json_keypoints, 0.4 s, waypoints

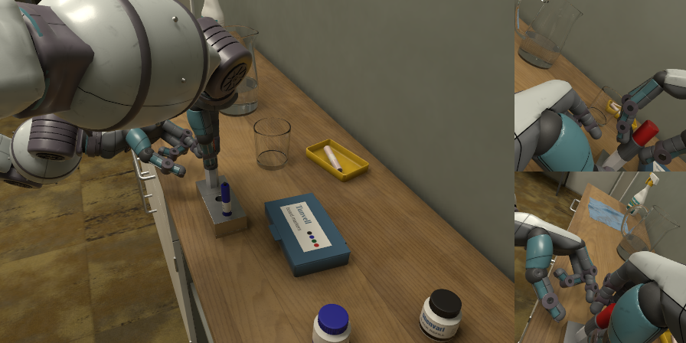R 757 142 114, -1 -1 -100, -2 100 -1, 20, tips 20 37 153, 34 77 154, 9 78 154. L 712 170 79, 78 -50 -38, -54 -84 0, 27, tips 22 -25 153, 22 -91 154, 9 -54 93. Base. Camera 797 -548 556, 6 81 -58, 100 -9 -2
{"right": {"points": [757.8, 143.2, 234.5, 757.1, 122.1, 114.6, 756.3, 162.3, 114.3], "thumb": [20.3, 37.2, 153.3], "index": [34.0, 77.3, 153.9], "middle": [8.8, 78.4, 154.4]}, "left": {"points": [618.1, 230.5, 124.6, 698.9, 150.6, 79.5, 724.3, 190.3, 79.3], "thumb": [21.6, -25.2, 153.3], "index": [21.8, -91.4, 154.5], "middle": [8.8, -54.1, 92.9]}, "base": [0.0, 0.0, 0.000]}

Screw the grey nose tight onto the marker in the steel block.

{"right": {"points": [759.0, 143.5, 234.8, 766.3, 120.2, 114.8, 749.8, 165.9, 114.8], "thumb": [20.6, 33.2, 153.2], "index": [34.0, 83.0, 154.0], "middle": [8.8, 82.9, 154.4]}, "left": {"points": [619.4, 230.1, 124.5, 699.6, 150.2, 78.2, 725.3, 189.9, 78.5], "thumb": [22.3, -25.5, 153.3], "index": [22.1, -91.4, 154.3], "middle": [8.8, -54.2, 92.8]}, "base": [0.8, 0.2, 0.000]}
